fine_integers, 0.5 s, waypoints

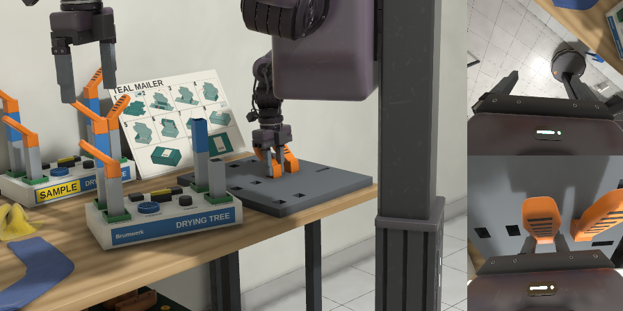R 324 -490 46, -6 3 -100, -46 -89 0, 34. L 335 386 433, 0 0 -100, 0 -100 0, 110. Base. Camera -279 1340 616, 36 -90 -26, -93 -36 -4
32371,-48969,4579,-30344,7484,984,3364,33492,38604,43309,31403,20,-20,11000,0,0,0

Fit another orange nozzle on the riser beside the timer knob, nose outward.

32632,-48855,11553,-30366,7282,1022,7,33479,38587,43318,31398,21,-2,11000,12,12,3
